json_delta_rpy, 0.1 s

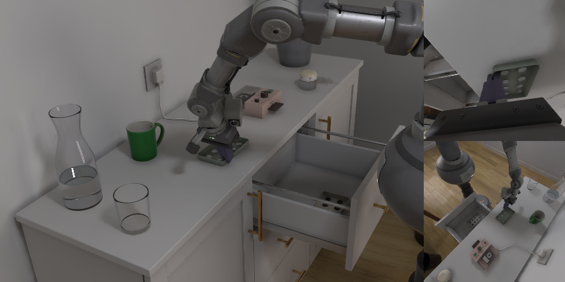R 578 -12 824, -2 -41 -91, 100 -5 0, 2. Camera -45 1057 1533, 47 -75 -47, -86 -51 -5

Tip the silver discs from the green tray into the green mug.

{"arm": {"position": {"x": 0.9, "y": 1.1, "z": 9.6}, "grip": 0.00}}
